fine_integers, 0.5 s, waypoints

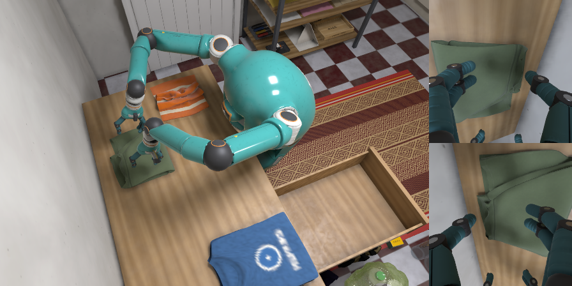R 571 -170 942, 37 2 -93, -93 5 -37, 72, tips 0 -45 146, 12 44 147, -12 43 146. L 572 7 936, 35 -5 -94, 94 -4 35, 72, tips 0 45 146, 12 -44 147, -12 -44 147. Base. Camera 578 680 2103, -22 -45 -86, -88 48 -2
57085,-16971,94205,-19533,20458,-3511,7165,0,-4499,14560,1151,4407,14651,-1151,4344,14617,57250,653,93597,20519,19611,3190,7196,0,4527,14558,1152,-4368,14686,-1151,-4390,14662,0,0,0

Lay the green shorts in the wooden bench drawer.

55691,-17454,94408,-19665,20562,-3281,7212,0,-4453,14554,1151,4350,14623,-1151,4352,14610,55861,866,93882,20668,19750,3084,7201,0,4550,14558,1151,-4351,14678,-1152,-4433,14658,4,1,0
